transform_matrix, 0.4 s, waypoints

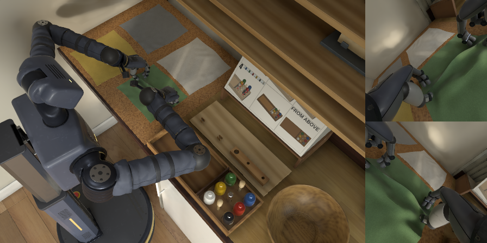R 479 63 16, 3 1 -100, 96 29 3, 19, tips 15 30 124, 24 64 125, 6 64 125, -10 40 66, -21 39 59. L 456 254 15, 3 0 -100, -100 6 -3, 20, tips 15 -30 124, 24 -65 125, 6 -65 125, -10 -40 66, -22 -39 59. Base. Camera 67 -691 1332, 27 42 -87, 84 -55 0
right matrix: -0.290 0.956 0.032 0.479 0.957 0.290 0.010 0.063 0.000 0.034 -0.999 0.016; gripper: 0.019; thumb: 0.015 0.030 0.124; index: 0.024 0.064 0.125; middle: 0.006 0.064 0.125; ring: -0.010 0.040 0.066; little: -0.021 0.039 0.059
left matrix: -0.056 -0.998 0.032 0.456 -0.998 0.056 -0.002 0.254 0.000 -0.032 -0.999 0.015; gripper: 0.020; thumb: 0.015 -0.030 0.124; index: 0.024 -0.065 0.125; middle: 0.006 -0.065 0.125; ring: -0.010 -0.040 0.066; little: -0.022 -0.039 0.059
base: 0.000 0.000 0.000

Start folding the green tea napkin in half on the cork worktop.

right matrix: -0.291 0.957 0.007 0.477 0.957 0.291 0.004 0.063 0.002 0.008 -1.000 0.014; gripper: 0.004; thumb: 0.016 0.043 0.121; index: 0.023 0.058 0.124; middle: 0.006 0.058 0.123; ring: -0.010 0.040 0.063; little: -0.021 0.039 0.057
left matrix: -0.056 -0.998 0.006 0.455 -0.998 0.056 0.004 0.254 -0.004 -0.006 -1.000 0.015; gripper: 0.000; thumb: 0.017 -0.048 0.119; index: 0.022 -0.055 0.123; middle: 0.006 -0.056 0.122; ring: -0.010 -0.040 0.061; little: -0.020 -0.040 0.056
